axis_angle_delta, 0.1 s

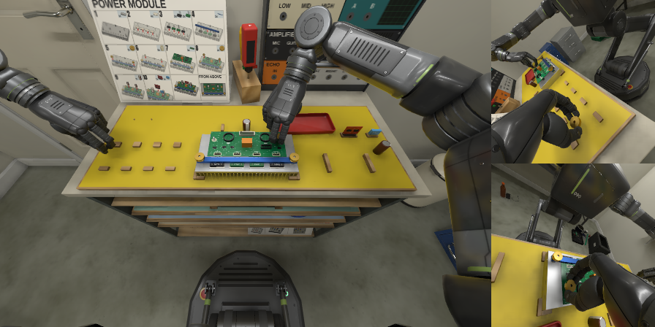R 484 -95 76, 0 1 -100, -86 51 0, 16, tips 15 31 124, 24 63 125, 6 62 125, -10 43 56, -22 42 51. L 454 392 65, 0 0 -100, 24 97 0, 17, tips 15 -30 124, 23 -62 125, 6 -63 125, -10 -40 60, -21 -40 54. Base. Head 0 45. Camera 180 2 412, 54 0 -84, 0 -100 0

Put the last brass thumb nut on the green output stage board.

right position: 0.0 0.0 0.0; gripper: 0.2; thumb: 0.1 1.3 -0.4; index: -0.1 -0.7 -0.2; middle: 0.0 -0.6 -0.2; ring: 0.0 0.0 0.0; little: 0.0 0.0 0.0
left position: 0.3 -2.5 4.2; rotation: -0.01 0.01 1.00 6.0; gripper: 0.3; thumb: 0.0 -0.9 -0.2; index: -0.1 0.5 -0.2; middle: 0.0 0.5 -0.2; ring: 0.0 0.0 -0.1; little: 0.0 -0.1 -0.2
base: 0.0 0.0 0.0
